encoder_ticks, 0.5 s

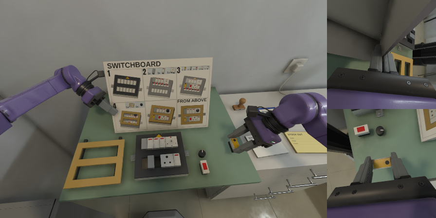R joints 140 102 47 132 81 101 -86, 351 -271 96, 1 50 -87, 100 0 1, 44. L joints 95 48 77 74 116 102 -89, 527 179 93, -34 -71 -61, -87 -2 50, 7. Torso joints 740. Base. Camera 128 -5 553, 65 -4 -76, -6 -100 0
3643,3207,2585,3555,2971,3192,1071,44,3127,2596,2921,2892,3372,3212,1032,7,740,0,0,2048

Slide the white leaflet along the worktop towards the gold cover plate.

3643,3207,2585,3555,2971,3192,1071,34,3152,2662,2874,2817,3305,3361,859,0,740,0,0,2048
